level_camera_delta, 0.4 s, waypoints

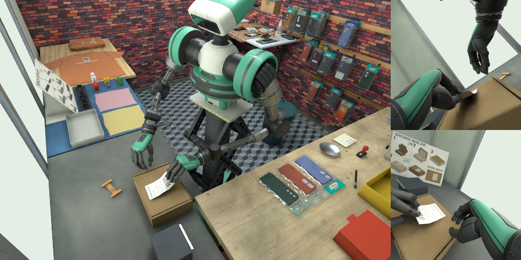R -196 742 661, 16 92 -36, -57 -22 -79, 14, tips 15 32 124, 21 61 125, 4 61 125, -13 62 122, -27 64 109. L -97 747 609, -65 65 -39, 56 76 32, 0, tips 15 -39 124, 21 -49 125, 4 -52 125, -13 -47 122, -27 -49 109. Base. Camera 869, 1 63 77, 100 -2 0

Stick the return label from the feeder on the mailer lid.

R500500500500501500499t500500500i500500500m500499500r500501500l500500500 L514531508500500499500t501488495i499503498m500503498r500500500 B500500500
